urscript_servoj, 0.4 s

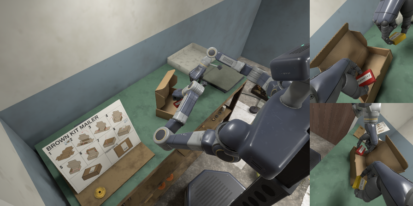R joints 35 70 -65 65 94 -86 -63, 554 -148 974, 0 0 -100, 4 100 0, 22, tips 15 21 124, 15 70 125, 7 45 62, -10 43 55, -22 42 51. L joints 20 61 -73 99 28 -93 60, 513 28 962, -1 0 -100, -100 4 1, 22, tips 16 -21 124, 15 -71 125, 7 -45 63, -10 -43 56, -22 -42 51. Torso joints 595. Base. Camera -35 639 1840, 54 -40 -74, -61 -79 -1
servoj([0.6126, 1.2275, -1.1288, 1.1315, 1.6439, -1.5027, -1.1001]) # right
rq_move(197) # right
set_thumb([0.015, 0.021, 0.124]) # right
set_index([0.015, 0.070, 0.125]) # right
set_middle([0.007, 0.045, 0.062]) # right
set_ring([-0.010, 0.043, 0.055]) # right
set_little([-0.022, 0.042, 0.051]) # right
servoj([0.3517, 1.0560, -1.2669, 1.7263, 0.4947, -1.6150, 1.0523]) # left
rq_move(196) # left
set_thumb([0.016, -0.021, 0.124]) # left
set_index([0.015, -0.071, 0.125]) # left
set_middle([0.007, -0.045, 0.063]) # left
set_ring([-0.010, -0.043, 0.056]) # left
set_little([-0.022, -0.042, 0.051]) # left
set_torso([0.595])
set_base([0.000, 0.000, 0.0000])

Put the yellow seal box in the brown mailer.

servoj([0.6136, 1.2288, -1.1279, 1.1340, 1.6446, -1.5038, -1.0983]) # right
rq_move(236) # right
set_thumb([0.015, 0.033, 0.122]) # right
set_index([0.017, 0.059, 0.123]) # right
set_ring([-0.010, 0.042, 0.056]) # right
set_little([-0.022, 0.042, 0.050]) # right
servoj([0.4173, 0.9764, -1.3433, 1.5806, 0.4312, -1.3991, 0.9870]) # left
rq_move(237) # left
set_thumb([0.014, -0.032, 0.122]) # left
set_index([0.017, -0.060, 0.123]) # left
set_middle([0.007, -0.044, 0.063]) # left
set_ring([-0.011, -0.043, 0.056]) # left
set_base([0.000, 0.000, -0.0002])
